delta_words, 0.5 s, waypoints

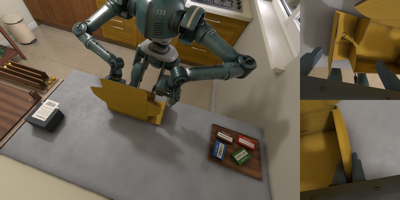R -163 724 503, -13 92 -37, -95 -2 30, 9. L 110 622 420, -21 98 5, -93 -21 29, 110. Base. Camera 762, 7 83 56, 100 -8 0

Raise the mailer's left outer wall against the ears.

R left 1 down 1 tipleft 1 close 2 L down 72 near 3 tipaway 2 tipleft 8 B500500500
